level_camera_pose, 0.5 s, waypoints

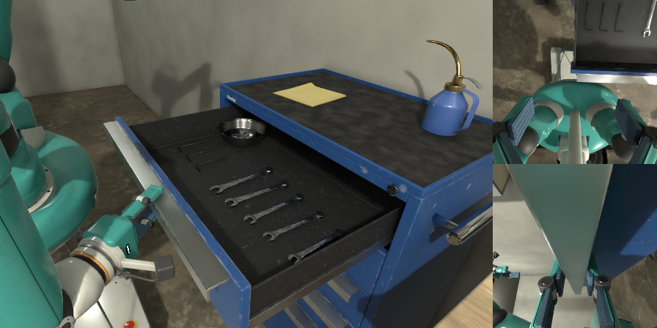R -150 334 429, 31 -1 95, 1 100 1, 23. L -279 43 794, 0 100 0, 55 0 -84, 96. Camera 431, 2 51 86, 100 -3 0
R463583357531499595501600501023 L430511448500600500555500416096

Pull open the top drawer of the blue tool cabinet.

R457583353530500595500600500000
